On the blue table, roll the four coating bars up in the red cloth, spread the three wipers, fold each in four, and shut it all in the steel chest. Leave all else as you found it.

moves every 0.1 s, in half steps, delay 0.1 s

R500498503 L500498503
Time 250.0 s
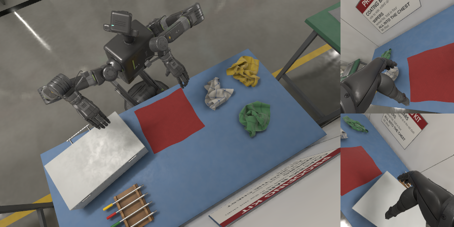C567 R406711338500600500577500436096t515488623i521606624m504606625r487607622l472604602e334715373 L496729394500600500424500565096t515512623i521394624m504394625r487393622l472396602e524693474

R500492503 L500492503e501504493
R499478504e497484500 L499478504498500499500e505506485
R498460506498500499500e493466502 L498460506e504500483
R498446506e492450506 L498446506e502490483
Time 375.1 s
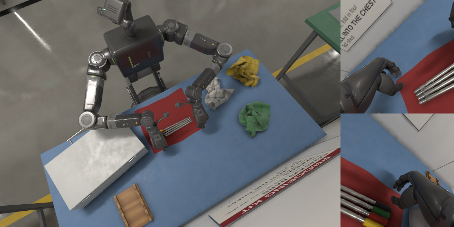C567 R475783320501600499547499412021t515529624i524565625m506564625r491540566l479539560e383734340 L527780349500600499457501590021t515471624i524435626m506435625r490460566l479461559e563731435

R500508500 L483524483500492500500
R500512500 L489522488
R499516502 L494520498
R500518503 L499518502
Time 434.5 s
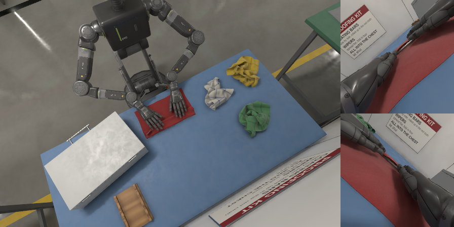C567 R459804363530590469561457434029t555604574i527643597m504653602r482645597l460623585e352754402 L494804385509590458479543588030t556396574i527357597m504346602r483355597l460377585e531754489

hold
hold
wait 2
R500500500 L500500503
R500502500 L500502503
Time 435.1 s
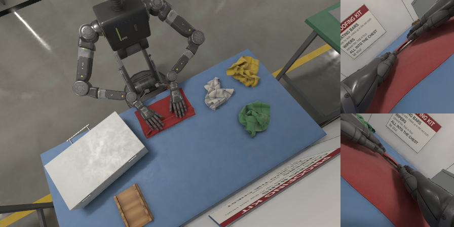C567 R459804363530590469561457434029t555604574i527643597m505653602r482645597l460623585e352754402 L494804384508590458479543588030t556396574i527357597m504346602r483355597l460377585e531754489

R500504503 L502504501
R500506503 L500504500
L499504502
Lm500501501
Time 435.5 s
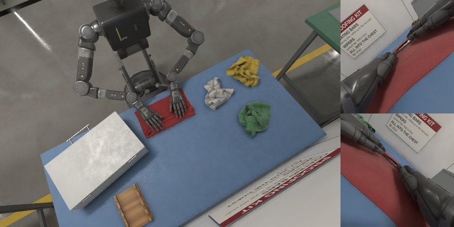C567 R459805363530590469561457434030t555604574i527643597m505654601r482646596l460623585e352755402 L495805384509590458479543588030t556396574i527356596m504346601r483355597l460377585e531754489

Rm500499502r500499502
Rm500498502
Lm500502502r500501501
Rm500498503r501498502l499500501 Li500501502
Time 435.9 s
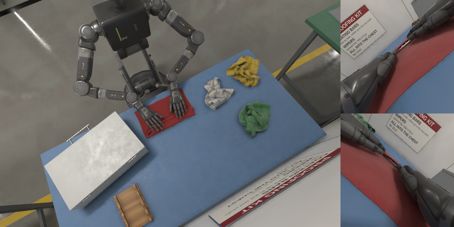C567 R459805363530590469561456434030t555604574i527643597m505654601r482646596l460623585e352755402 L495805384509590457479544588030t556396574i527356596m504346601r483355597l460377585e531754489

R496502507r501498502 L498500506
R494500510 L494500510i500502502m500502503
R493500515m499497503r500498503l500500499 L494500513i500501500e504494501
R493502515l500501498 L493500515i500501501
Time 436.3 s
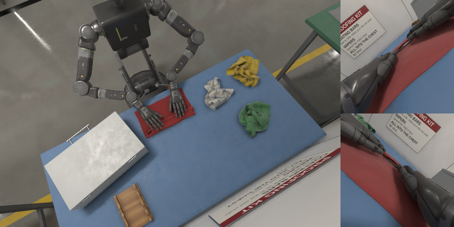C567 R459805365530590469561456434030t555604574i527643597m504654602r483645597l460623585e351755403 L494805386509590457479544587030t556396574i527356596m504346601r482355597l460377585e531754490

R493502515r500498502l501500500 L494500513i500502501
R491502513m500498501r500499500 L493500515
R491502513 L493500515r499501502
R493504515l500499501 L494502513i501501502
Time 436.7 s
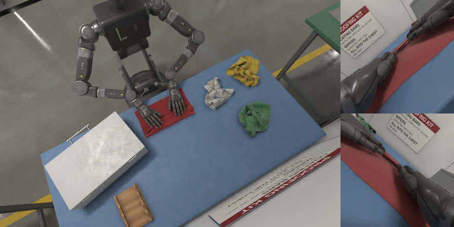C567 R457804367530590468561456434029t555604574i527643597m504653602r483645598l461623585e350755403 L492805388509590457479544587030t556396574i526357596m504346602r482355597l460377585e532754491

R493504515m500497503r499499500 L494502513i501502503
R493504515m500499501r499499500 L494500513i501501502r500502501
R491504513m500500501r499500498 L494500513m500503503
R491504513m500499501r499500497 L494502513r500501500
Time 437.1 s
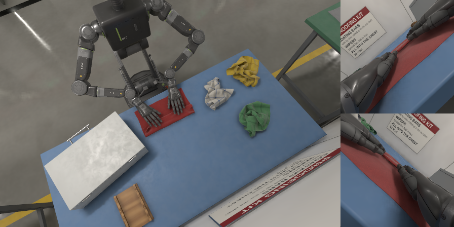C567 R456804370531590468561456434029t555604574i527643597m504653602r483645598l460623585e348756404 L491805391509590457479544587029t556396574i527357598m504346602r482356598l460377585e532755492

R491504513m500500501r499502496 L493502515i500500501r501501500
R493502515r499501495 L493502515
R493500515m500499501r500500499 L493500515i499500500
R494500513m500498502r501498504 L494500513i499500499
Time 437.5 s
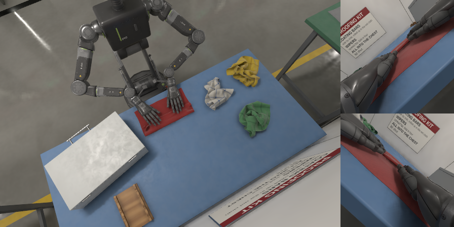C567 R455805372530590469561457434030t555604574i527643596m504654601r482646594l460623585e347756405 L490805393509590457479544588029t556396574i527357598m504346601r483356597l460377585e532756494

R495500509 L496500510r500500501
Rm500498503 Lr500499500
Rr500498502 Li500499499
Rm500497503r500498502
